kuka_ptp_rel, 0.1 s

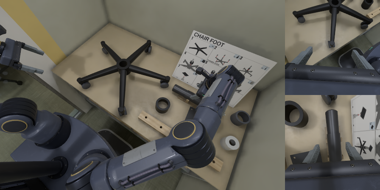R joints 25 57 25 42 -24 77 -99, 647 -343 128, 9 28 -96, 100 0 10, 72. L joints -26 -42 -40 123 -17 63 -51, 276 335 285, 49 -37 -79, -60 -80 0, 110. Torso joints 510. Base. Camera 221 -301 743, 36 27 -89, 57 -82 -2

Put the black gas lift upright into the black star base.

R: PTP_REL {A1 0.92, A2 0.83, A3 0.21, A4 -1.14, A5 0.24, A6 0.08, A7 -1.67}
